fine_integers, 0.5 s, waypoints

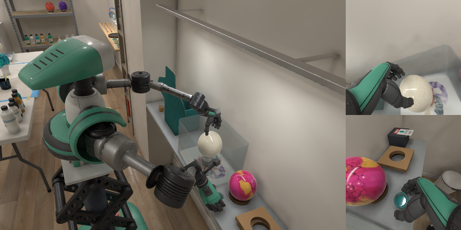R 473 -361 39, 56 18 -81, -9 -96 -28, 58, tips 15 10 124, 21 83 126, 4 83 125, -12 84 122, -28 86 109. L 578 -134 243, 2 -8 -100, -96 -26 0, 66, tips 15 -4 125, 21 -85 125, 4 -85 125, -13 -85 121, -27 -88 109. Base. Camera -40 -852 936, 40 73 -55, 88 -47 2
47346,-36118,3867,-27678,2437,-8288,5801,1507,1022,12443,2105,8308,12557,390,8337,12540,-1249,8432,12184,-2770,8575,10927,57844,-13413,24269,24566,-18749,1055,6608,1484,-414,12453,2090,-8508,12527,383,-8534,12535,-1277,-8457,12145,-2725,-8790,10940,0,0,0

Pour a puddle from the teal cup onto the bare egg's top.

47356,-36116,3883,-27681,2438,-8289,3211,1509,2385,12446,2104,6863,12561,391,6862,12546,-1248,6983,12188,-2767,7180,10937,55493,-10903,27152,25710,-17386,1111,5081,1488,-1281,12452,2088,-7988,12527,385,-8229,12535,-1280,-8334,12145,-2799,-8550,10919,6,-6,1
